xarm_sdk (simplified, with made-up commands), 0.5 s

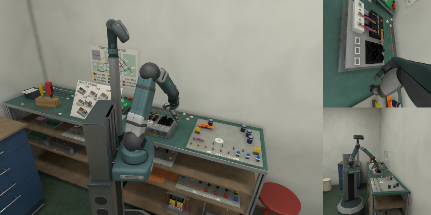R 302 424 125, 40 -24 -88, -23 91 -35, 8, tips 16 30 124, 15 63 126, 7 43 74. Base. Camera 180 -843 867, 1 89 -45, 100 1 4
arm.set_servo_cartesian([302.4, 424.3, 125.1, -158.2, 18.1, -159.0])
arm.set_gripper_position(71)
arm.move_thumb(15.5, 30.2, 124.0)
arm.move_index(15.3, 63.1, 125.6)
arm.move_middle(6.7, 43.3, 73.8)
base.move(0.0, 0.0, 0.0)

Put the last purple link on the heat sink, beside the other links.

arm.set_servo_cartesian([401.0, 385.2, 89.0, -163.0, 16.5, -182.2])
arm.move_thumb(15.6, 30.3, 124.9)
arm.move_index(15.2, 63.6, 125.2)
arm.move_middle(6.6, 43.4, 73.9)
